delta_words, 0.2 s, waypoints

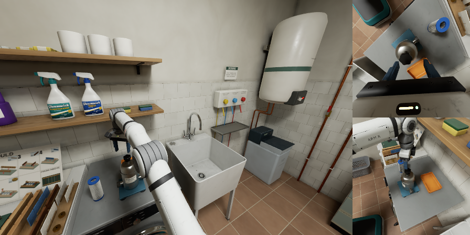R -325 424 607, -3 100 0, -99 -3 13, 66. Camera 721, 0 33 94, 100 0 0

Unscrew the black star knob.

R down 9 ccw 2 tipright 2
